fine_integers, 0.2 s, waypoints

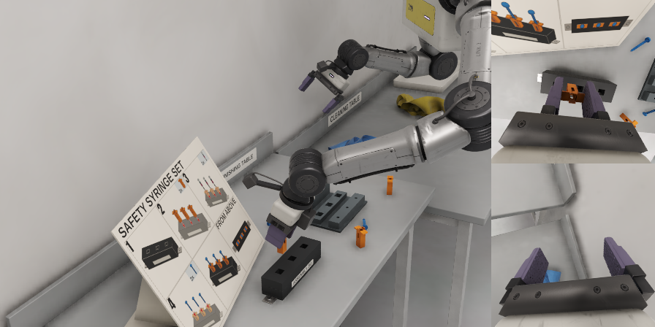R 314 -238 151, 67 0 -74, 58 -62 52, 94. L 530 464 115, 30 -23 -92, -60 -80 1, 34. Base. Camera 682 1614 837, -7 -90 -43, -99 10 -5
31428,-23783,15118,24098,11667,9265,9400,53025,46371,11465,28097,-9352,5540,3356,0,0,0

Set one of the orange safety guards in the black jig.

31423,-23814,15120,24098,11665,9256,9400,53904,49011,10580,28069,-9570,5604,2864,-4,-3,3
